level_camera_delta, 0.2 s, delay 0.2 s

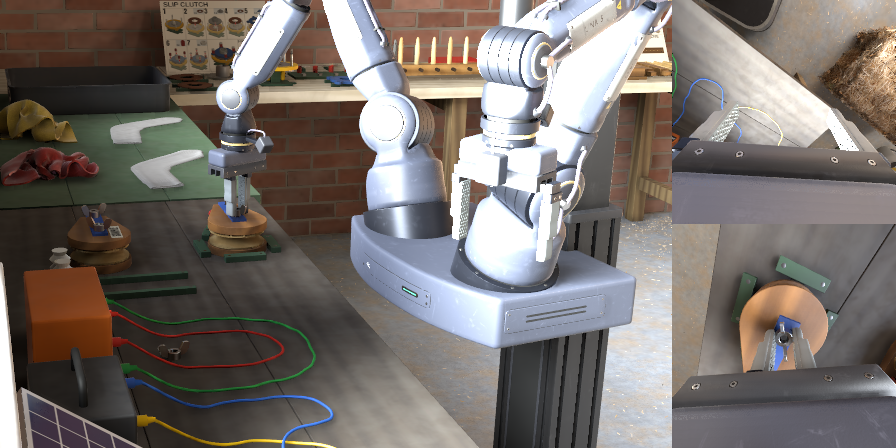R -174 611 2107, 0 100 0, -70 0 -72, 20. L 215 409 1308, 0 100 0, 76 0 -65, 110. Base. Camera 695, 1 29 96, 100 -3 0

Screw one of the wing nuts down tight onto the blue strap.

R501501500500611500480 L500500500500500500500 B500500500
